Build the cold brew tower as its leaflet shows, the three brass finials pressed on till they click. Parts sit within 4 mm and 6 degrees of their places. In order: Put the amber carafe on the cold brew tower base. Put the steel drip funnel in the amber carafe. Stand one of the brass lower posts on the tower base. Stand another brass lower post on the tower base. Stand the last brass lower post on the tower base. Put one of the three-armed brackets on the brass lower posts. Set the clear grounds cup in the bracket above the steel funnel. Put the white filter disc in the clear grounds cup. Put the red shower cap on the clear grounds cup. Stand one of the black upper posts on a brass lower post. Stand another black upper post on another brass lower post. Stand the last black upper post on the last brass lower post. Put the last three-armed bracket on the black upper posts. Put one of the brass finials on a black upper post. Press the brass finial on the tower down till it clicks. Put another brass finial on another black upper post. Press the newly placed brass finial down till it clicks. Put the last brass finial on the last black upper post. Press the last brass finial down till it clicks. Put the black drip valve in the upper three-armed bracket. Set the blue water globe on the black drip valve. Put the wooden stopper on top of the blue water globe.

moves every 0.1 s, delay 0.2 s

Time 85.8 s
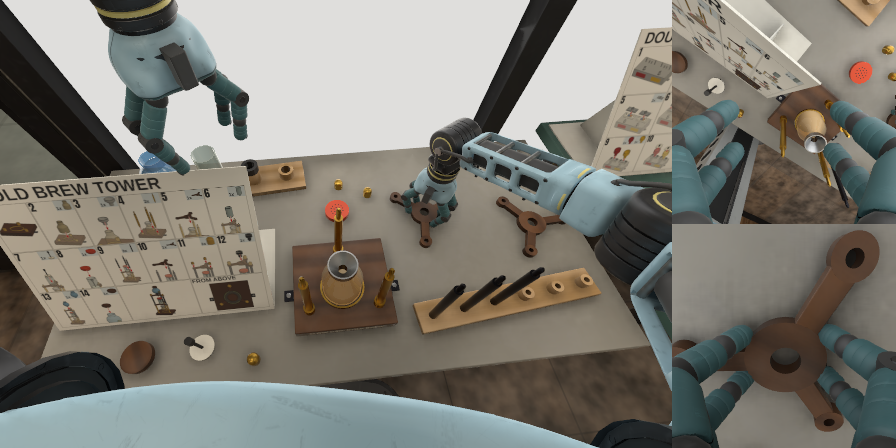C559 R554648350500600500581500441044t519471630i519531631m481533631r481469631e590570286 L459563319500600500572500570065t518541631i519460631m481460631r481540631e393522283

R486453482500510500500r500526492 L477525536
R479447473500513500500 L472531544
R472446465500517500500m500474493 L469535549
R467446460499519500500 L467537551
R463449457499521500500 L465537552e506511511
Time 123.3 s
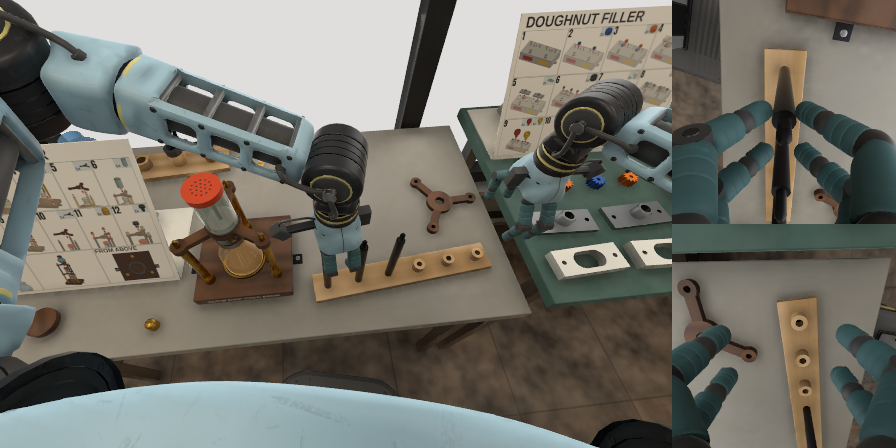C558 R581614326500600500509500400075t519454631i519545631m481546631r481454631e620554260 L501614304500600500476500597013t518515630i519485630m481486630r481514630e428534308

L499498499t500485494i500522489r500487493e502495499
L499497499e502495499
L499493499e501495499
L499488499i500523489m500513494
L499484499
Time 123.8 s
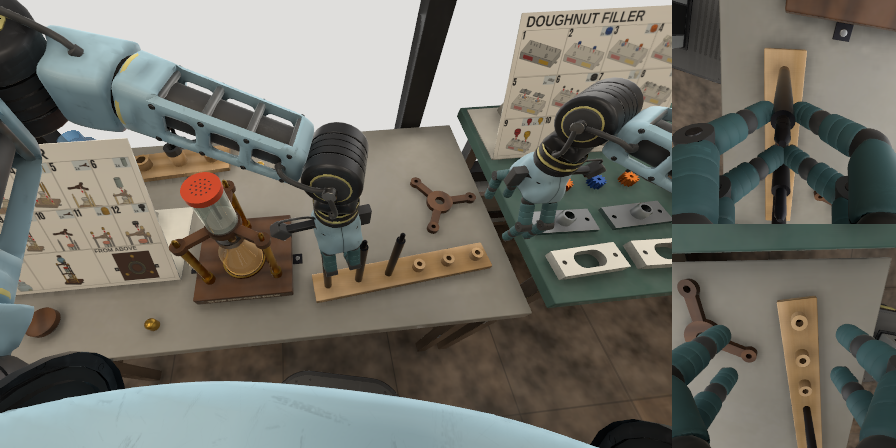C558 R581614326500600500509500400075t519454631i519545631m481546631r481454631e620554260 L501614304501600500476500597010t518512630i519486630m481494627r481505627e428533308

L499482499
L499484499
hold
hold
hold
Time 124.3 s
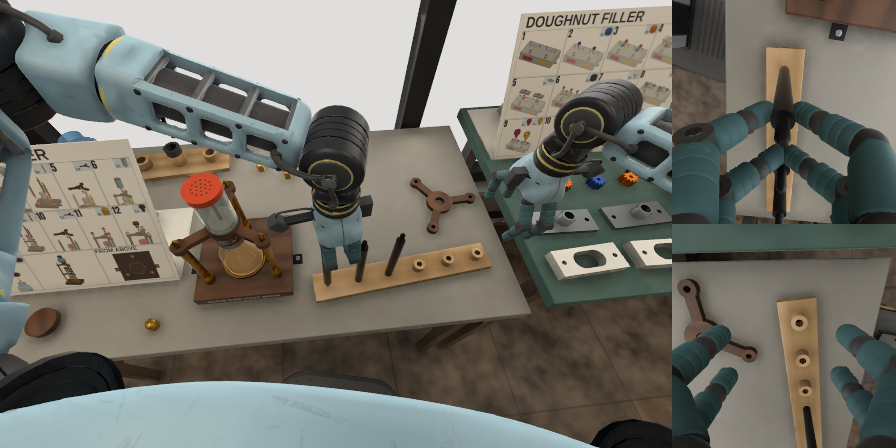C558 R581614326500600500509500400075t519454631i519545631m481546631r481454631e620554260 L501608304501600500476500597010t518512630i519486630m481494627r481505627e427531307

hold
L499491499
L497481498
L491468496
L482458492
L469453486
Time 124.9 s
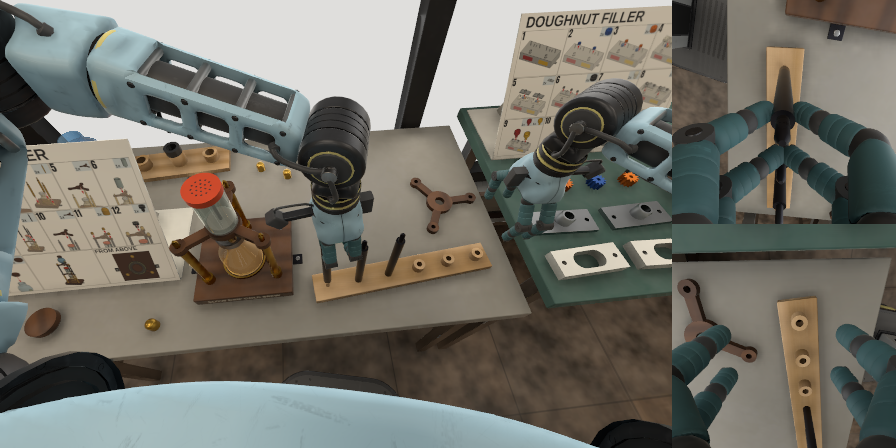C558 R581614326500600500509500400075t519454631i519545631m481546631r481454631e620554260 L500605304501600500476500597010t518512630i519486630m481494627r481505627e426530306

L457452482500500501500
L447453482
L441455486
L438457494
L436459500
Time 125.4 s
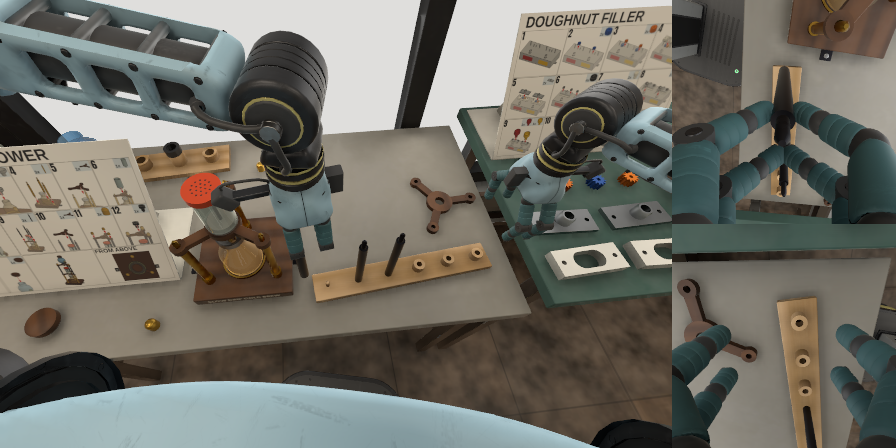C558 R581614326500600500509500400075t519454631i519545631m481546631r481454631e620554260 L488587300501600501476500597010t518512630i519486630m481494627r481505627e412523299

L436461506
L436462510
L436464513
L437467515
L441476514
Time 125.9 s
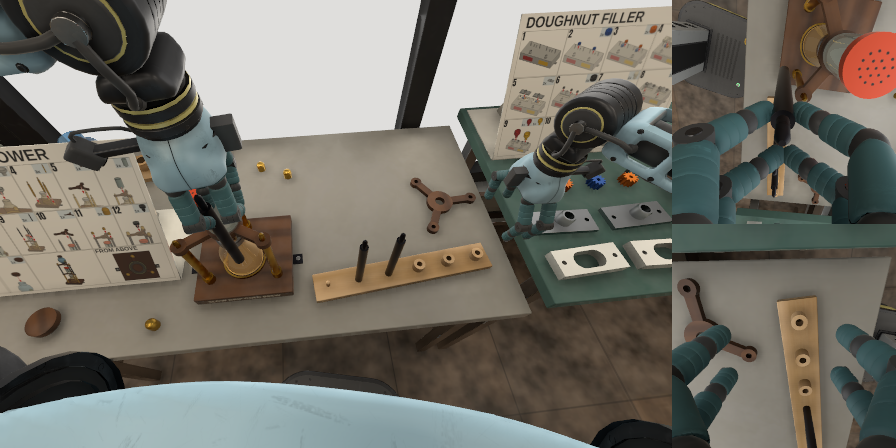C558 R581614326500600500509500400075t519454631i519545631m481546631r481454631e620554260 L464571300501600501476500597010t518512630i519486630m481494627r481505627e390527281

L449488512
L464503508
L479514504
L490514501
L496509500
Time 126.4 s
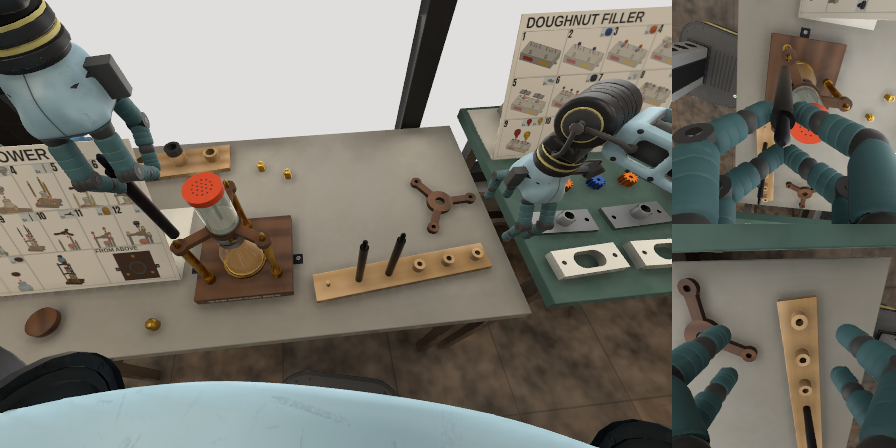C558 R581614326500600500509500400075t519454631i519545631m481546631r481454631e620554260 L442563306501600500476500597010t518512630i519486630m481494627r481505627e380534269

hold
hold
hold
hold
hold
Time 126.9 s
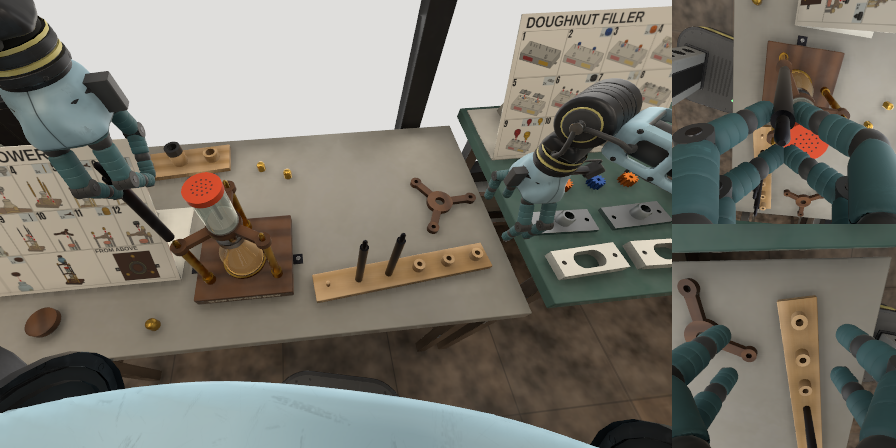C558 R581614326500600500509500400075t519454631i519545631m481546631r481454631e620554260 L439567307500600500476500597010t518512630i519486630m481494627r481505627e379536267

hold
L501499499
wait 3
L501502499499500500500
L501505499
L501508499499500499500
L501509499
L500511498
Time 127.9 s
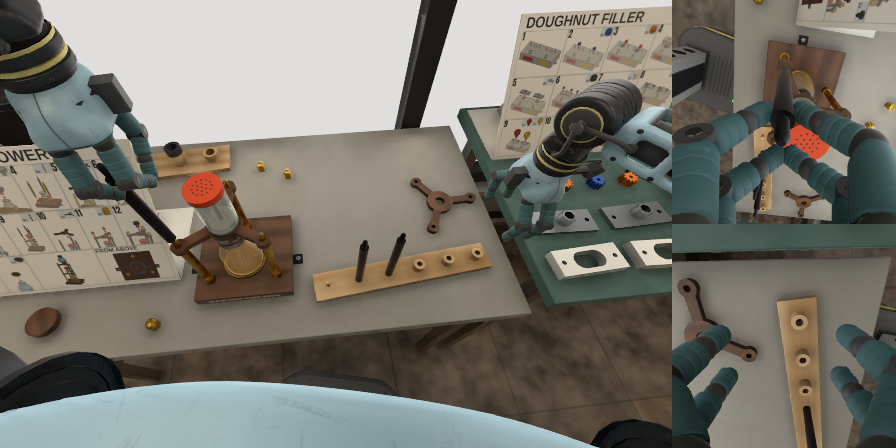C558 R581614326500600500509500400075t519454631i519545631m481546631r481454631e620554260 L440568307500600499476501597010t518512630i519486630m481494627r481505627e379536267

L500512498
L500512499
L500511499
L500507499
hold
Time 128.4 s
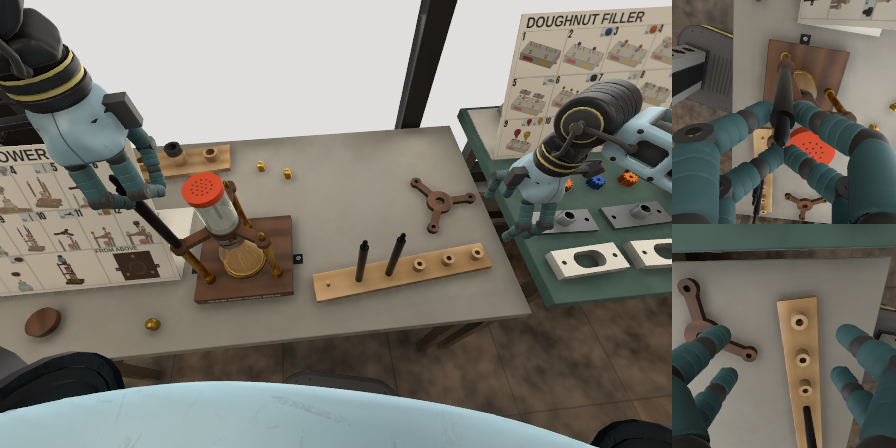C558 R581614326500600500509500400075t519454631i519545631m481546631r481454631e620554260 L440572307501600499476501597010t518512630i519486630m481494627r481505627e379538266

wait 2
Lt500493497i500512495m500507497r500493497
L500500499t500501500i500499500m500501500r500501500
L500499499t500502500i500498500m500498500r500502500
L500497499t500504500i500496500m500496500r500504500
L500491499t500510500i500490500m500487501r500512501
L500483499t500523500i500477500m500474503r500525503e502492502
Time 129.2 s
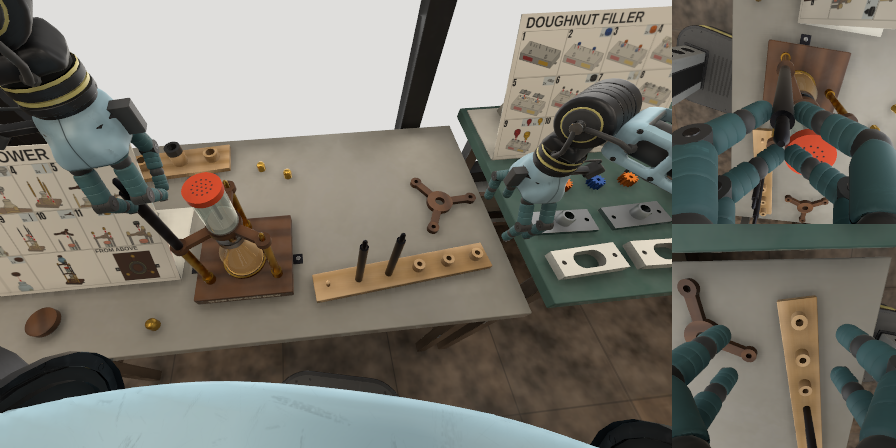C558 R581614326500600500509500400075t519454631i519545631m481546631r481454631e620554260 L440574307501600499476501597014t518514630i519484631m481493628r481508628e378539266

L499471499t500525501i500476501m500469503r500530503e504487504
L499462499i500482500r500524502
L504459499m500485500r500515500
L511463499
L525478499i500498500
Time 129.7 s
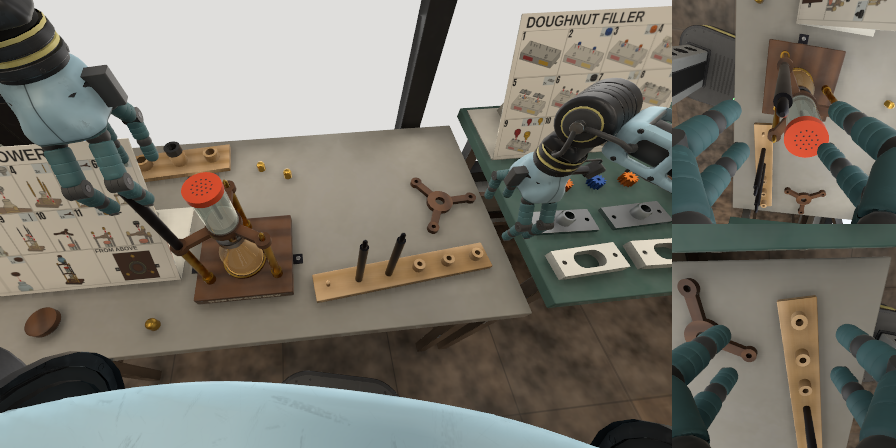C558 R581614326500600500509500400075t519454631i519545631m481546631r481454631e620554260 L440564307501600499476501597065t518541631i519460631m481462631r481538631e379535267

L539494499r500502500
L551510500
L558520500500500500500e530479534
L562527499t500501500
L563530499
